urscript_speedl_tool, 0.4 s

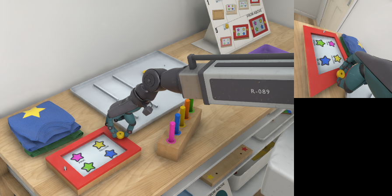R -62 789 952, 2 100 -1, -99 2 13, 20, tips 14 30 121, 23 66 122, 6 64 122, -8 28 65, -17 31 57. Base. Camera 842, 2 56 83, 100 -3 0

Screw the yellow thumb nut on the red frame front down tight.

speedl(in_tool([-0.007, -0.003, 0.000, 0.00, -0.01, 1.57]), a=5)
rq_move(240)
set_thumb([0.000, 0.000, 0.000])
set_index([0.001, -0.002, 0.001])
set_middle([0.000, 0.000, 0.000])
set_ring([0.000, 0.000, -0.003])
set_little([0.000, 0.000, 0.000])
set_base([0.000, 0.000, 0.000])
